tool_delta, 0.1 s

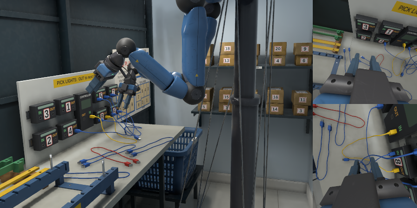R -196 317 1641, -30 89 -35, -91 -15 40, 34. L -262 162 1225, -66 71 23, 33 0 94, 34. Base. Camera 495, 0 19 98, 100 3 0

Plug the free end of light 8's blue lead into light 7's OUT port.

R496488506509499485500 L500500500 B500500500
